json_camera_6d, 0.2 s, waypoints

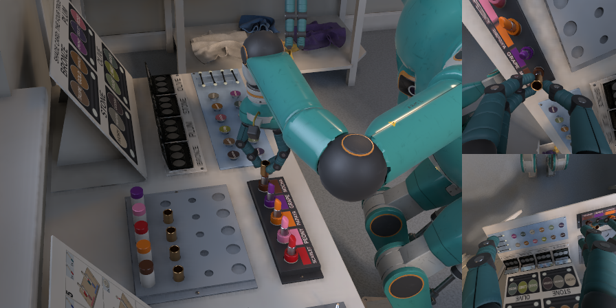R 124 -262 1282, 0 80 60, 0 60 -80, 126, tips 0 -75 146, 12 74 147, -12 74 147. L 63 15 1212, 4 80 59, -94 -16 29, 9, tips 0 13 145, 12 -15 146, -12 -11 146. Camera 816, 0 -80 -60
{"right": {"position": [0.124, -0.262, 1.282], "rotation": [1.000, 0.001, 0.006, 0.004, 0.601, -0.799], "gripper": 0.126, "thumb": [0.000, -0.075, 0.146], "index": [0.012, 0.074, 0.147], "middle": [-0.012, 0.074, 0.147]}, "left": {"position": [0.063, 0.015, 1.212], "rotation": [-0.327, 0.572, -0.752, -0.944, -0.165, 0.286], "gripper": 0.009, "thumb": [0.000, 0.013, 0.145], "index": [0.012, -0.015, 0.146], "middle": [-0.012, -0.011, 0.146]}}

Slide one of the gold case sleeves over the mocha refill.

{"right": {"position": [0.124, -0.262, 1.282], "rotation": [1.000, 0.000, 0.006, 0.005, 0.601, -0.799], "gripper": 0.126, "thumb": [0.000, -0.075, 0.146], "index": [0.012, 0.074, 0.147], "middle": [-0.012, 0.074, 0.147]}, "left": {"position": [0.063, 0.022, 1.217], "rotation": [-0.327, 0.573, -0.752, -0.944, -0.166, 0.285], "gripper": 0.000, "thumb": [0.000, 0.008, 0.143], "index": [0.012, -0.010, 0.145], "middle": [-0.012, -0.007, 0.145]}}
